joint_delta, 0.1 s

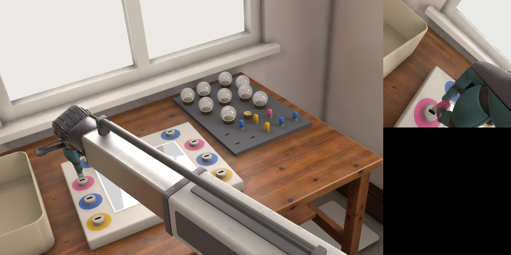R joints 6 93 231 -17 -58 25, 866 -118 873, 2 -3 -100, 89 -46 4, 0, tips 15 37 121, 16 63 122, 7 32 70, -8 28 64, -17 31 57. Torso joints 526. Base. Camera -5 374 1566, 57 -62 -54, -78 -62 -10

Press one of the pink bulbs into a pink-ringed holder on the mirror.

R500496499501505500500t501512495i502488497m500500500r500500499l501500502 B500500500
